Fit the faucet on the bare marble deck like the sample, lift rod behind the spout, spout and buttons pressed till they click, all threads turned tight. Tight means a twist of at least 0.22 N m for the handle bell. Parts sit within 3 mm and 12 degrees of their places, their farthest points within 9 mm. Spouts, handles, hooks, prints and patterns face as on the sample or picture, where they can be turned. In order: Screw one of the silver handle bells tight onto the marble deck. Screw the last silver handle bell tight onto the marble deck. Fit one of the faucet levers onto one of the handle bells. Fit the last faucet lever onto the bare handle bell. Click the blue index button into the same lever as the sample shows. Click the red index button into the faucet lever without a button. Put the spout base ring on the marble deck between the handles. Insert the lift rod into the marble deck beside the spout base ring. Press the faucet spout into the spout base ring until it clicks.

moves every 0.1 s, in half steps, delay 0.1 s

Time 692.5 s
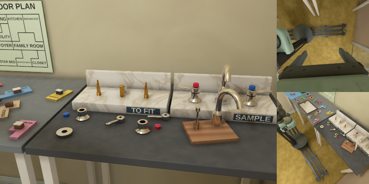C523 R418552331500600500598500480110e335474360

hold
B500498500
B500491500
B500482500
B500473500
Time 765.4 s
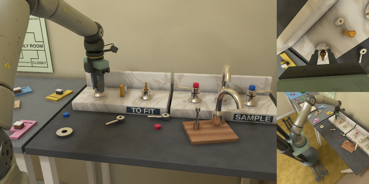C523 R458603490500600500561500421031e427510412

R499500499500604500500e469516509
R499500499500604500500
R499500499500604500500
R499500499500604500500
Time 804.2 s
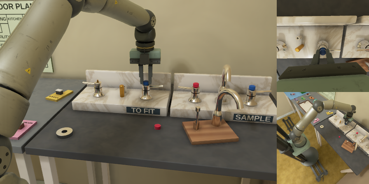C523 R505593481500600500599500489020e457510408

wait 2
R500498500
R500500500500500500513
hold
R500502500
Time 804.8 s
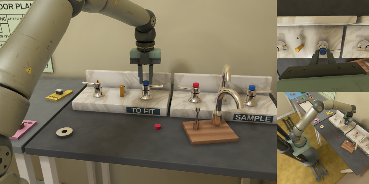C523 R505593481500600500599500489026e457510408

hold
hold
hold
R501486499
R501470493
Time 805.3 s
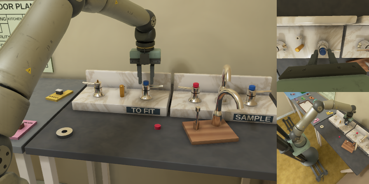C523 R505593481500600500599500489033e457510408

R506470467
R511484439500500500503
R515502420
R516520416
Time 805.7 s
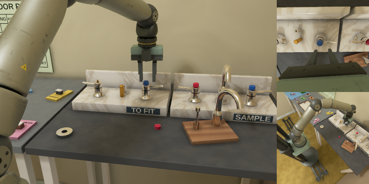C523 R507588472500600500599500489036e456504403

R518534415
R516540416
R513546419
R514550425
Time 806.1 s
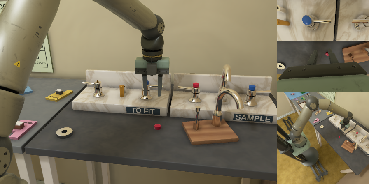C523 R510594455500600501599500489036e457496394

R512554435
R510554446
R506546467
R502534486
